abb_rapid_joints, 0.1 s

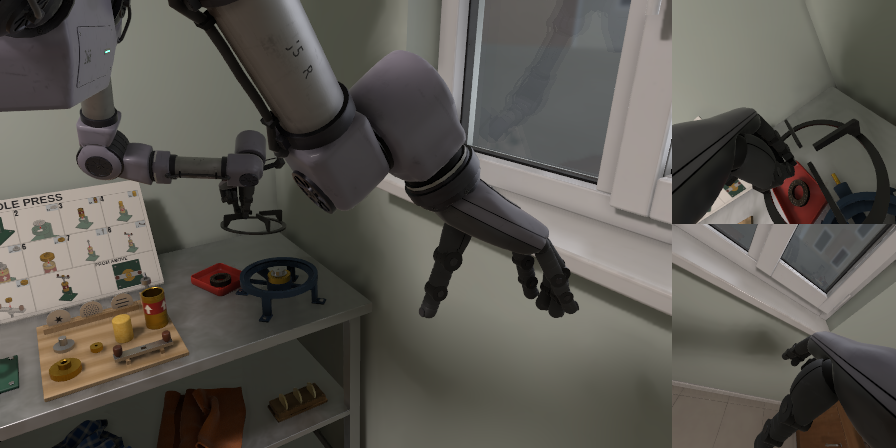R joints -46 118 119 14 -26 106, 487 -387 412, 0 0 -100, 100 0 0, 96, tips 15 -12 123, 26 105 124, 5 106 125, -16 106 122, -40 102 103. L joints -16 24 102 -10 -102 114, 268 502 199, -1 0 -100, 37 -93 0, 0, tips 15 -39 124, 21 -54 126, 5 -53 125, -12 -42 56, -28 -39 51. Torso joints 722. Base. Camera 253 -793 674, 19 91 -37, 98 -21 -1
T_ROB_R: MoveAbsJ [-46.1,118.4,118.9,13.9,-26.3,106.0], vmax, fine, tool0;
T_ROB_R: g_MoveTo 96.0;
T_ROB_R: Set_thumb [15.0,-12.1,123.1];
T_ROB_R: Set_index [25.9,105.4,124.4];
T_ROB_R: Set_middle [5.0,106.3,125.3];
T_ROB_R: Set_ring [-16.1,106.2,121.7];
T_ROB_R: Set_little [-39.7,102.0,103.2];
T_ROB_L: MoveAbsJ [-16.2,24.0,102.4,-10.2,-102.0,114.4], vmax, fine, tool0;
T_ROB_L: g_MoveTo 0.0;
T_ROB_L: Set_thumb [14.6,-39.2,123.7];
T_ROB_L: Set_index [21.0,-53.8,125.7];
T_ROB_L: Set_middle [5.0,-53.3,124.7];
T_ROB_L: Set_ring [-11.7,-42.2,55.8];
T_ROB_L: Set_little [-27.6,-39.5,51.1];
Set_torso [722.3];
Set_base [0.0,0.0,0.0];

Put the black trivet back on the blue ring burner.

T_ROB_R: MoveAbsJ [-46.2,118.3,118.8,13.7,-26.2,106.2], vmax, fine, tool0;
T_ROB_L: MoveAbsJ [-12.0,13.5,101.6,-21.0,-103.4,109.8], vmax, fine, tool0;
T_ROB_L: Set_thumb [20.8,-78.2,100.9];
T_ROB_L: Set_index [19.0,-31.0,114.5];
T_ROB_L: Set_middle [5.0,-34.0,113.1];
T_ROB_L: Set_ring [-11.5,-41.8,56.6];
T_ROB_L: Set_little [-27.3,-39.2,51.8];
Set_base [0.1,0.0,0.0];
